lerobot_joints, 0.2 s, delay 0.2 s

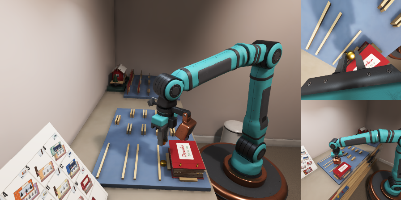R joints 65 9 96 0 75 -112, 351 -615 101, 0 0 -100, -73 68 0, 24. Base. Camera 969 -741 532, -92 10 -38, 9 99 5
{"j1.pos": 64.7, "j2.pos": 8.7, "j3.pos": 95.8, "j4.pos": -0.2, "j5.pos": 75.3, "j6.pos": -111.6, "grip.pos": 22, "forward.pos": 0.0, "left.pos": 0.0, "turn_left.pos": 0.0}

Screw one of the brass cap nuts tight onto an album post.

{"j1.pos": 57.0, "j2.pos": 9.4, "j3.pos": 94.3, "j4.pos": 0.2, "j5.pos": 75.9, "j6.pos": -122.7, "grip.pos": 16, "forward.pos": -0.1, "left.pos": -0.1, "turn_left.pos": 0.0}
